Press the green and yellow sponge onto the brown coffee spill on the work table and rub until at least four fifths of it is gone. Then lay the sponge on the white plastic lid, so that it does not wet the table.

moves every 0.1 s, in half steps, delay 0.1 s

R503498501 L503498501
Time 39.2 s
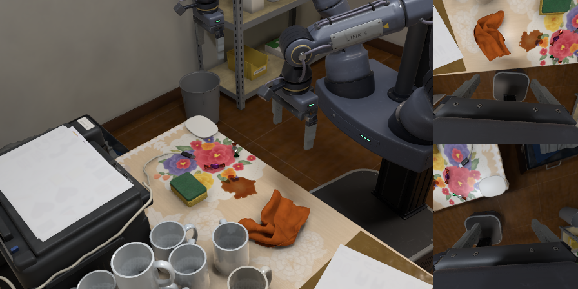C540 R489667566500600500450500587110e557593602 L538672465500600500450500587110e614593471

R501502490 L503498498
R497506474498500501500
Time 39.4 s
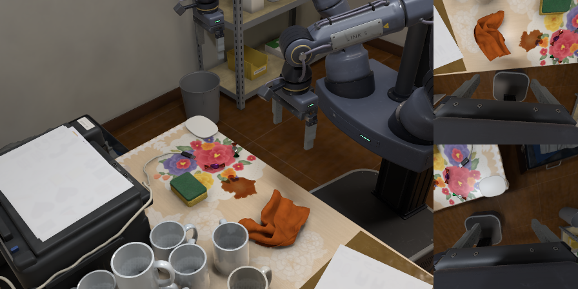C540 R489667566500600500450500587110e557593602 L539672465500600500450500587110e614593471

R493512451497498504500 L505500493
R491516431497496504500 L508500489
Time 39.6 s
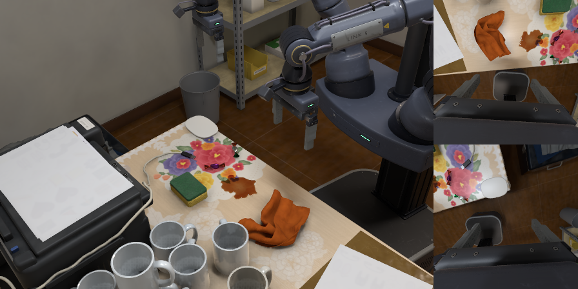C540 R488668563500600499450501587110e556593601 L539672464500600500450500587110e614593471

R490522416498496505500 L512498484
R487526402497496506500 L514498483
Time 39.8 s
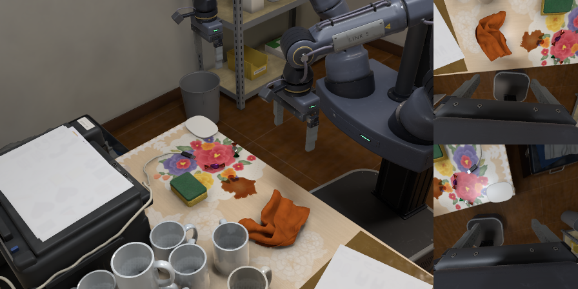C540 R487670555499600499449500586110e553594598 L539672463500600500450500587110e615593471

R485528396497496506500 L516498480
R486528398496498505500 L515500478
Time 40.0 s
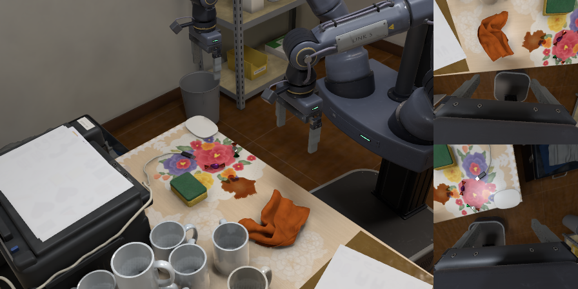C540 R485673544496600498447500585110e549596594 L541672461500600500450500587110e616593470

R485528396496496505500 L517500477
R485528396497496506500 L516498475
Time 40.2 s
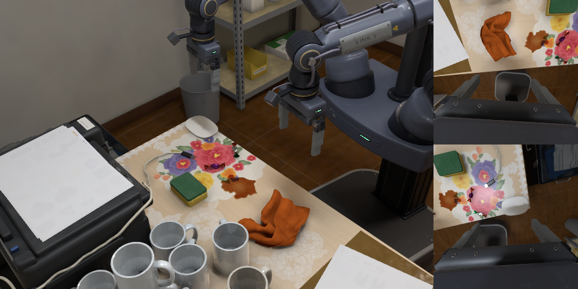C540 R483676533495600496447500585110e544599588 L542672458500600500450500587110e617593470

R485528396495496507500 L517498472
R485526396495496507500 L519498473
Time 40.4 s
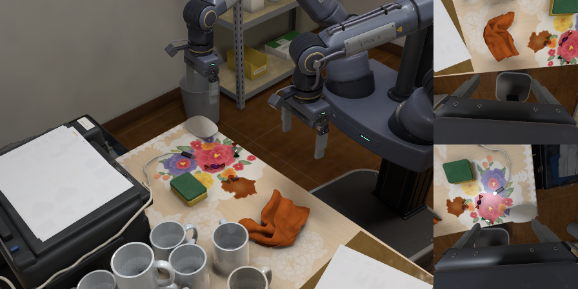C540 R481680522493600495445500584110e540602581 L544672456500600500450500587110e618593469

R485526399496496505500 L518498474
R486528400496496505500 L518498474
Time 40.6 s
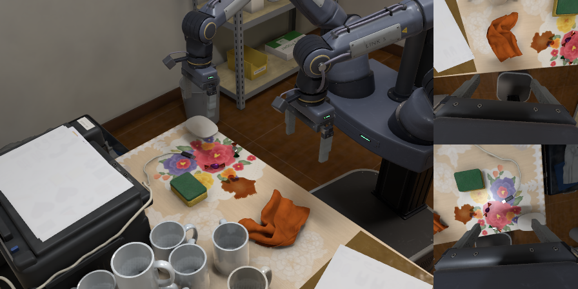C540 R479682511491599494444500583110e537606573 L545672453500600500450500587110e619592468

R485530399497496506500 L518500474
R485530399495496507500 L517500477
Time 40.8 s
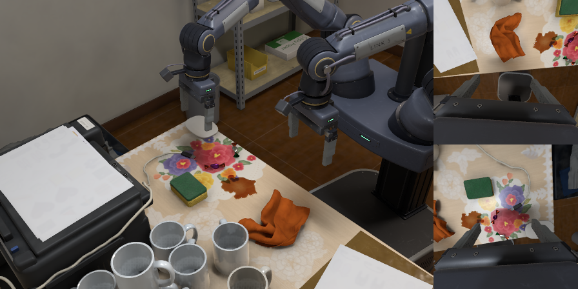C540 R477686500490599492443500582110e534611565 L547672450500600500450500587110e621592467

R485534403495496507500 L515498478
R483540409 L513498482
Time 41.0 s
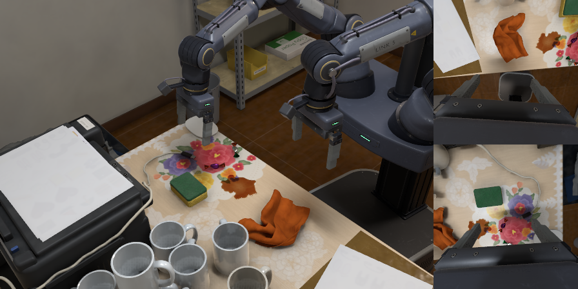C540 R476689489487599491442500581110e533617556 L549672447500600500450500587110e622592467

R486544418496498505500 L512498484
R489548435496496505500 L511500487
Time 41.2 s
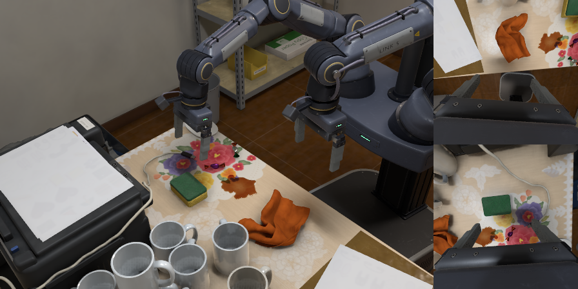C540 R474694479486599490441500581110e532625548 L550672445500600500450500587110e623592466

R491542459496496505500 L509498491
R495538478497498504500 L506498494
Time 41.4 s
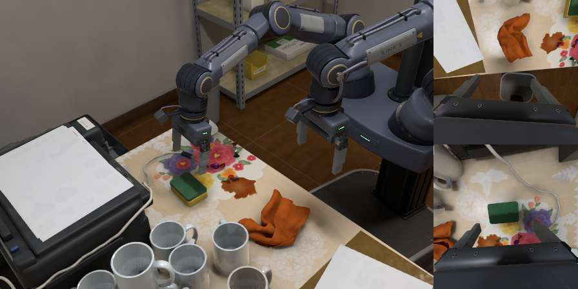C540 R473699473485598489440500580110e532633541 L551672443500600500450500587110e623592466

R497524490
R499510498
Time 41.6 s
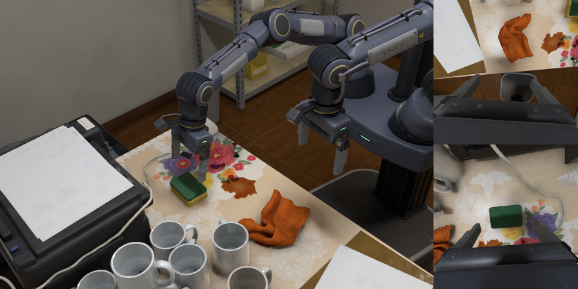C540 R472703471484598488439500580110e532637539 L551672443500600500450500587110e623592466

L501498502
hold
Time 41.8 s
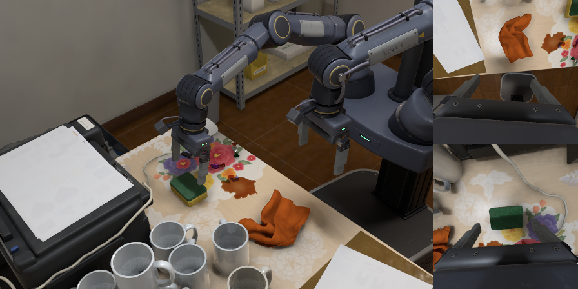C540 R472704471484598488439500580110e531638538 L551672443500600500450500587110e624592466

hold
hold
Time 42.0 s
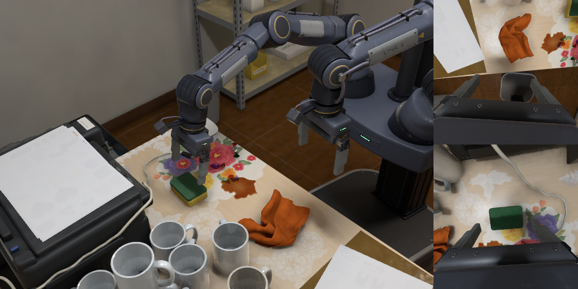C540 R472704471484598488439500580110e531638538 L551672443500600500450500587110e624592466

R502498503
R503496505 L502498503
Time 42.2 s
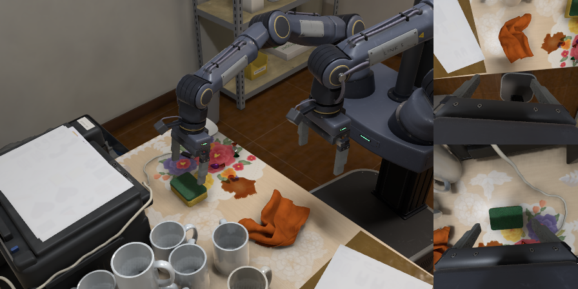C540 R472704471484598488439500580110e531638538 L551672443500600500450500587110e623592466

hold
L502496503
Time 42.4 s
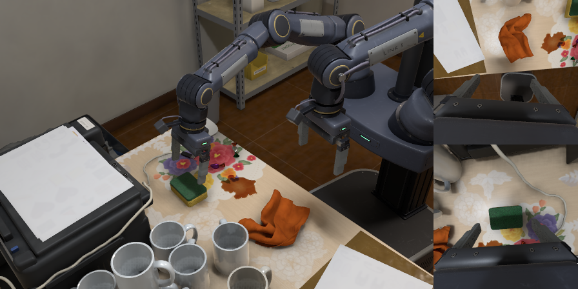C540 R472703471484598488439500580110e531637538 L551672443500600500450500587110e624592466

hold
L501498502
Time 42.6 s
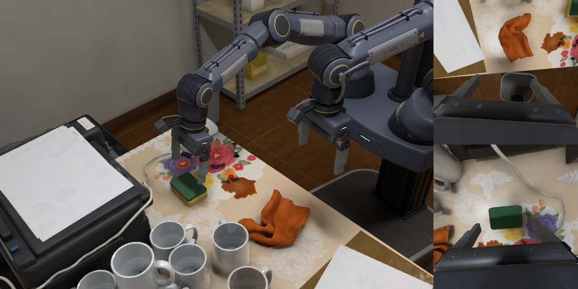C540 R472703471484598488439500580110e531637539 L551671443500600500450500587110e624592466

R503502501
R503514501
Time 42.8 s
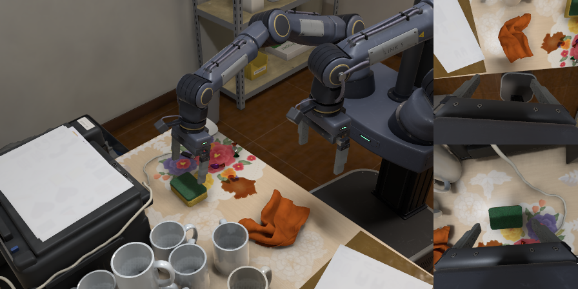C540 R472703471484598488439500580110e531637539 L551671443500600500450500587110e624592466

R500528500
R497546499
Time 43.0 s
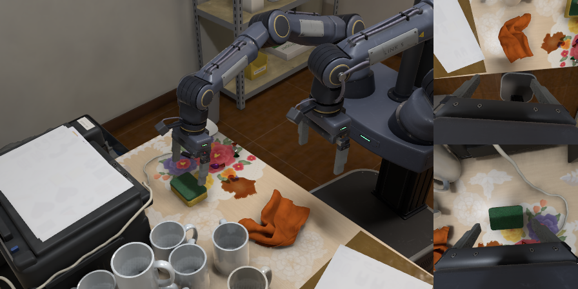C540 R472705471484598488439500580110e531637538 L551672443500600500450500587110e624592466

R496554497
R496554497
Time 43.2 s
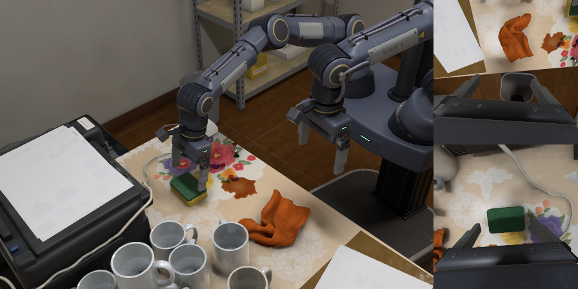C540 R471711470484598488439500580110e531640538 L551672443500600500450500587110e624592466

R497546499
R500534500
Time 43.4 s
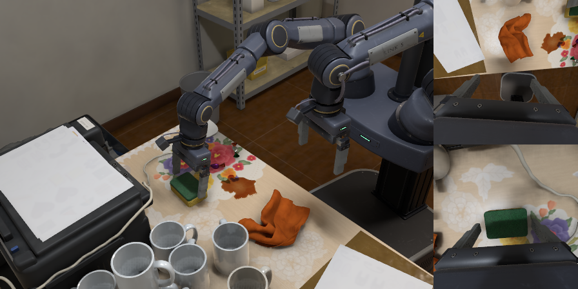C540 R471717470484598488439500580110e530644537 L551672443500600500450500587110e624592466

R500520500
R500508500
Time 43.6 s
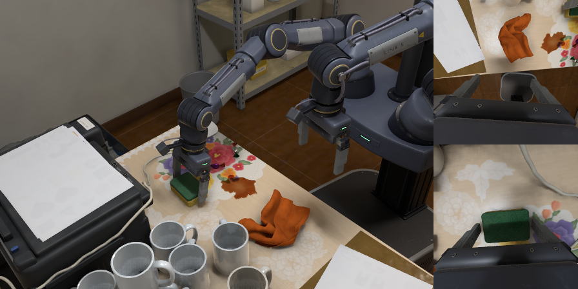C540 R471720470484598488439500580110e530646536 L551672443500600500450500587110e624592466

hold
R501498502498500501468
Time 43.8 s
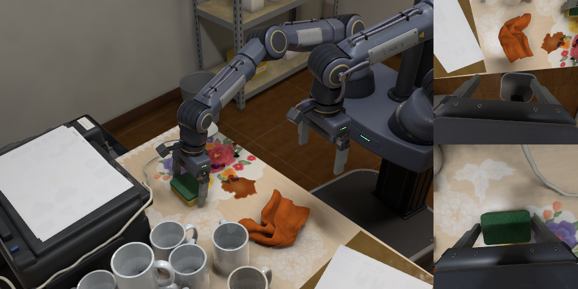C540 R470721470484598488439500580110e530647536 L551672443500600500450500587110e624592466

hold
R502498503500500500500
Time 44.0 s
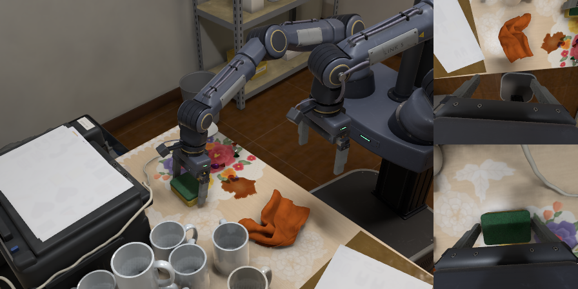C540 R470721470483598487439500580110e530647536 L551672443500600500450500587110e624592466

hold
hold
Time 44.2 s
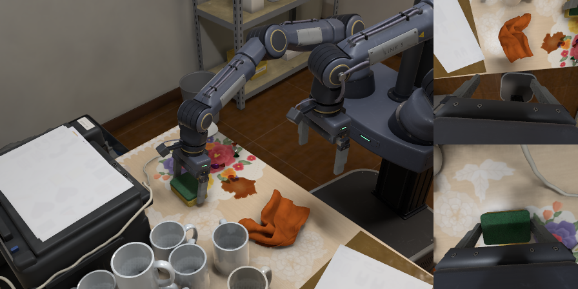C540 R470721470483598487439500580096e529646536 L551672443500600500450500587110e624592466

hold
hold
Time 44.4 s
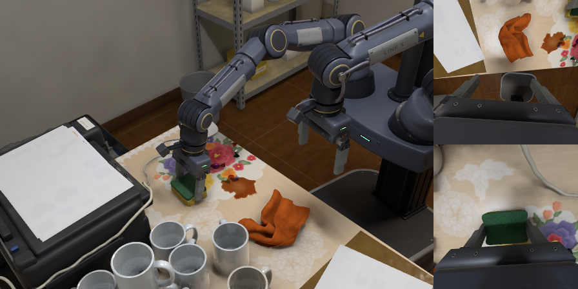C540 R470721470483598487439500580079e529646536 L551672443500600500450500587110e624592466

hold
R504484503
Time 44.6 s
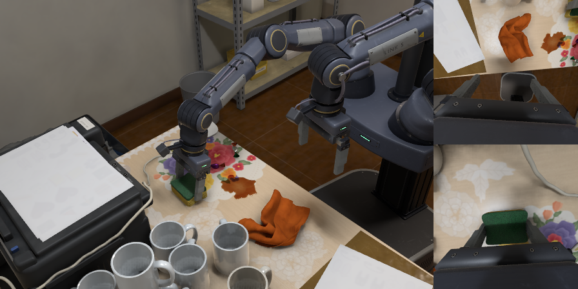C540 R470721470483598487439500580079e529646536 L551672443500600500450500587110e624592466

R508466502
R518444504
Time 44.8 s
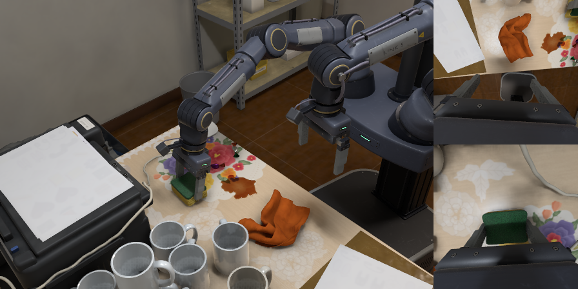C540 R471719470484598488439500580079e530646536 L551672443500600500450500587110e624592466

R535436506
R563446511e515420531
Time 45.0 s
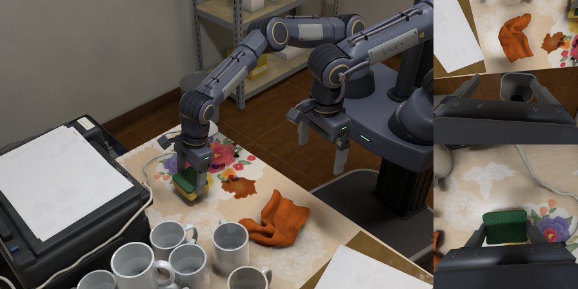C540 R473713470483598487439500580079e530641537 L551672443500600500450500587110e624592466

R589470516
R601488517
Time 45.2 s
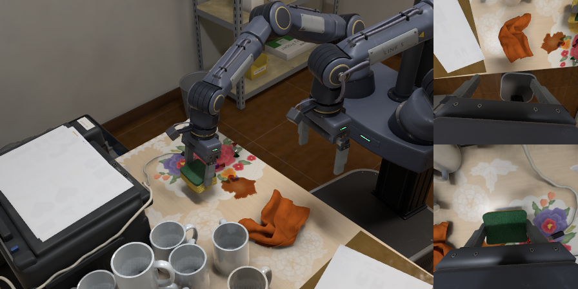C540 R481708471483598487439500580079e532633540 L551672443500600500450500587110e624592466

R597502517
R586514514
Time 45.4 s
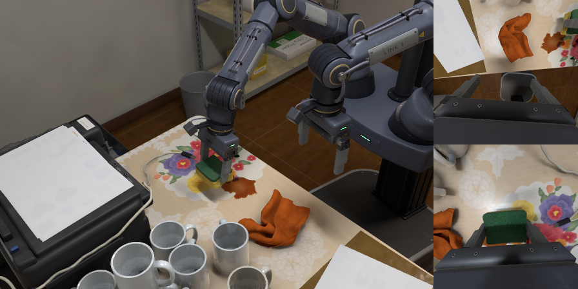C540 R491707473483598487439500580079e535623544 L551672443500600500450500587110e624592466

R569522512
R552526510
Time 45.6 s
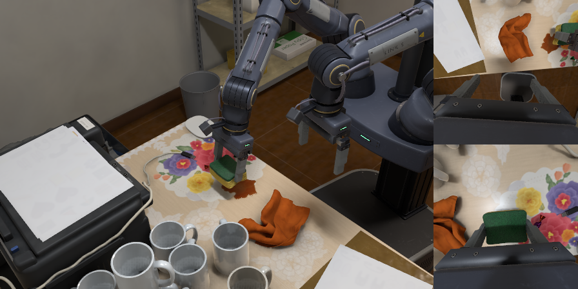C540 R500709474483598487439500580079e539618545 L551672443500600500450500587110e624592466

R534522508
R517514506
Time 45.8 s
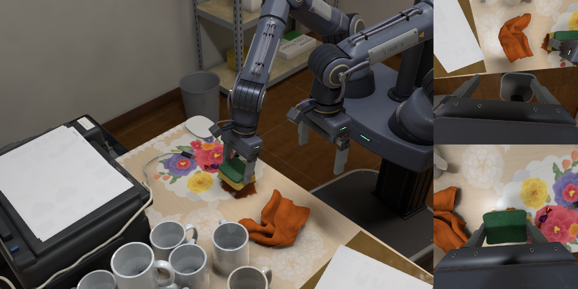C540 R504712475483598487440500580079e541616545 L551672443500600500450500587110e623592466

R506504503
hold
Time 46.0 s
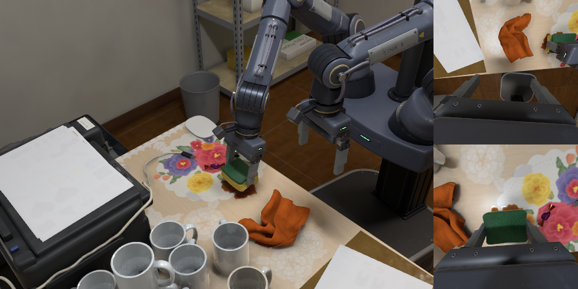C540 R506713475483598488439500580079e541616545 L551672443500600500450500587110e623592466

hold
hold
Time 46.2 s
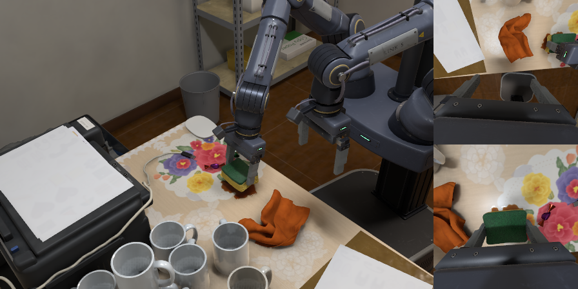C540 R506713475483598488439500580079e541616545 L551672443500600500450500587110e624592466

hold
R500498500
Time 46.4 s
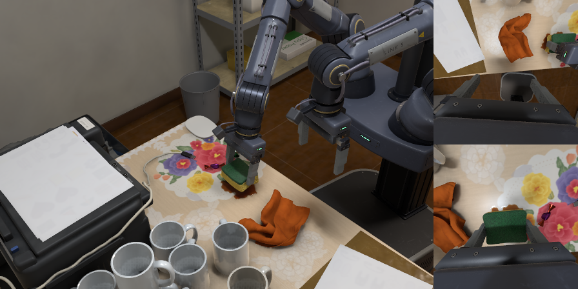C540 R506713475483598488439500580079e541616545 L551672443500600500450500587110e624592466

hold
hold
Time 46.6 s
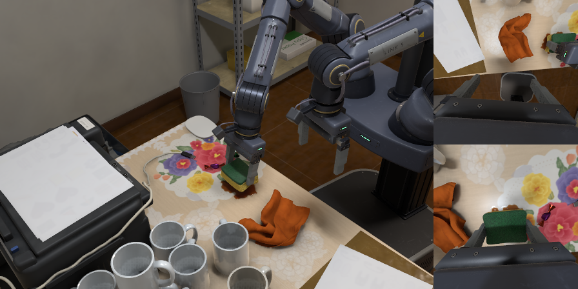C540 R505713475483598488439500580079e541616545 L551672443500600500450500587110e624592466

hold
R501514502
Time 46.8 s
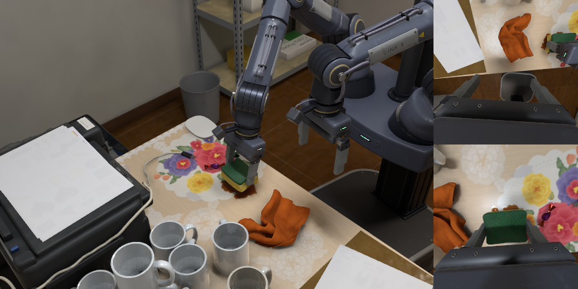C540 R505713475483598488439500580079e541616545 L551672443500600500450500587110e624592466

R501528502
R501536502
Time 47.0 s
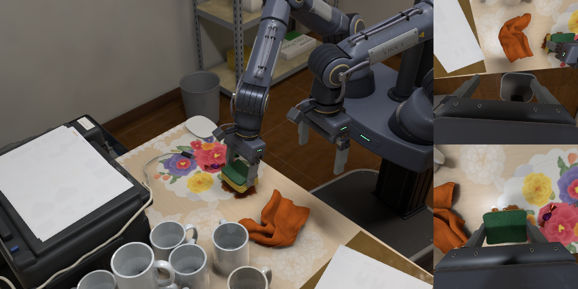C540 R506715475484598488439500580079e541616545 L551672443500600500450500587110e624592466

R501530502
R506522506
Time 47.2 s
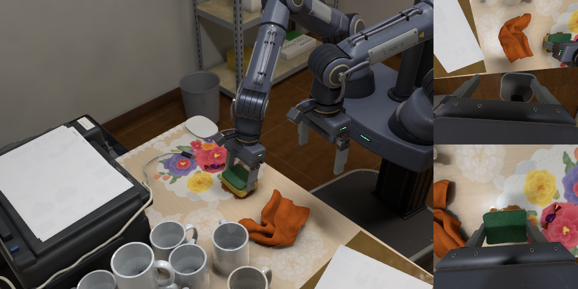C540 R505719475484598488439500580079e540618543 L551672443500600500450500587110e624592466

R507514512
R494506517
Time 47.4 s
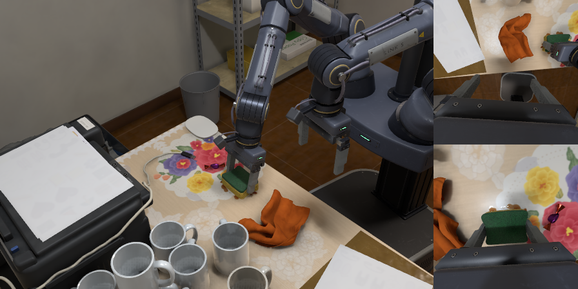C540 R506721475483598487439500580079e540619543 L551672443500600500450500587110e624592466

R478504517
R467502502
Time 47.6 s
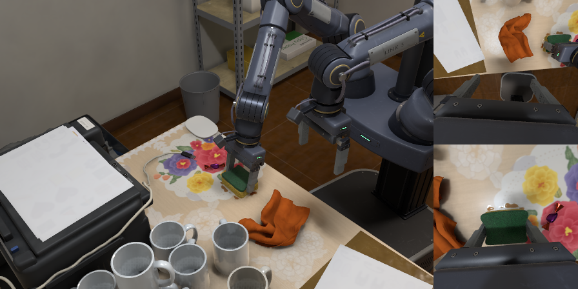C540 R505721476483598487439500579079e540619543 L551672443500600500450500587110e624592466

R467502486
R482502476
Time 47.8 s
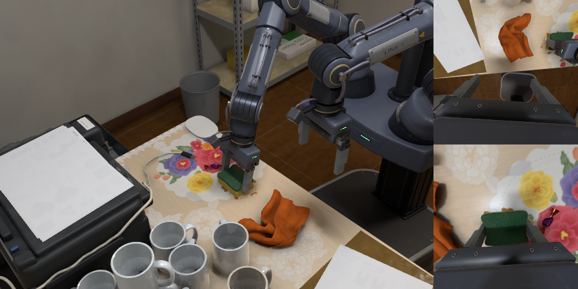C540 R501721476484598487439500579079e538620544 L551672443500600500450500587110e624592466

R502502476
R523500480
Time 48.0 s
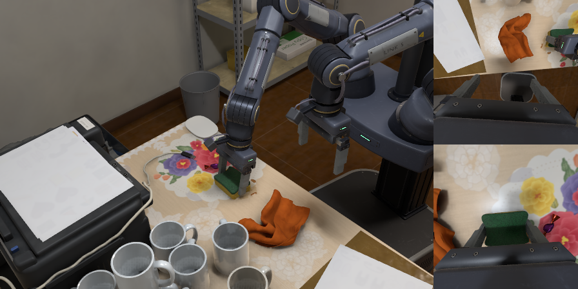C540 R500722474484598488440500580079e537623542 L551672443500600500450500587110e623592466

R540500489
R549500502
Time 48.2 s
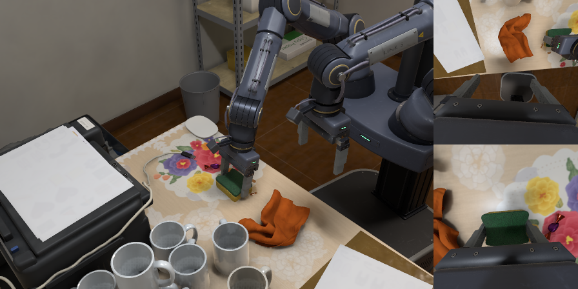C540 R502722472483598488440500580079e538623541 L551672443500600500450500587110e623592466

R550500516
R539500524
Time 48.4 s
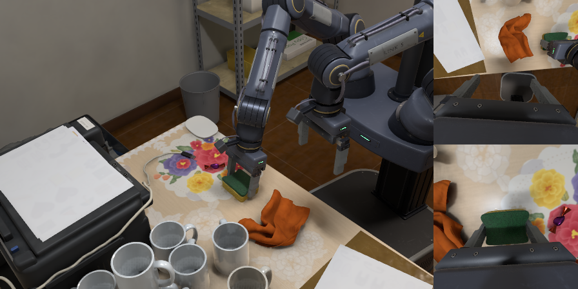C540 R507721472483598487439500580079e540621540 L551672443500600500450500587110e624592466

R522502531e499484519
R499502531
